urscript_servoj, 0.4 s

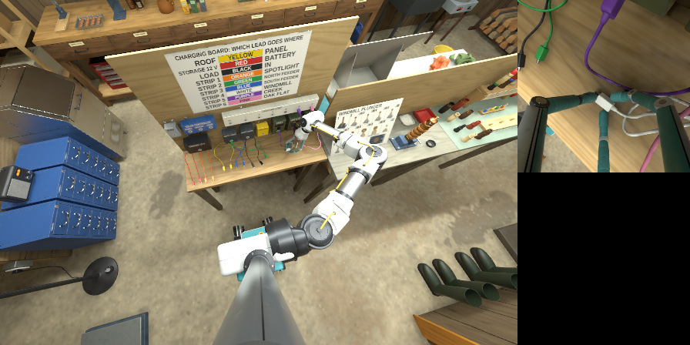R joints 89 62 -106 89 112 -65 104, 562 -356 17, -3 38 -92, 8 -92 -38, 25, tips 0 -19 200, 16 9 199, -17 9 200. Torso joints 429. Base. Camera 39 -25 1049, 36 -8 -93, -24 -97 0
servoj([1.5460, 1.0816, -1.8499, 1.5499, 1.9517, -1.1344, 1.8138])
rq_move(218)
set_thumb([0.000, -0.019, 0.200])
set_index([0.016, 0.009, 0.199])
set_middle([-0.017, 0.009, 0.200])
set_torso([0.429])
set_base([0.000, 0.000, 0.0000])

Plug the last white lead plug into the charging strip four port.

servoj([1.5433, 1.0802, -1.8497, 1.5475, 1.9512, -1.1320, 1.8126])
rq_move(228)
set_thumb([0.000, -0.016, 0.199])
set_index([0.013, 0.007, 0.198])
set_middle([-0.013, 0.007, 0.199])
